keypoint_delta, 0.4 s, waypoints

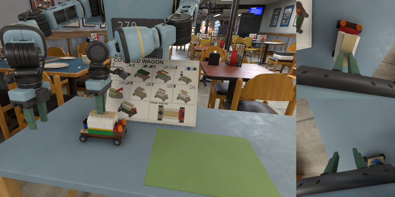R -345 287 495, -1 100 0, 13 1 99, 40. L -165 283 583, -1 100 -2, -13 -2 -99, 13. Base. Camera 401, 1 37 93, 100 -2 0

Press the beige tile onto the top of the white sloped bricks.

R499500497 L499502497502500504500500496 B500500500
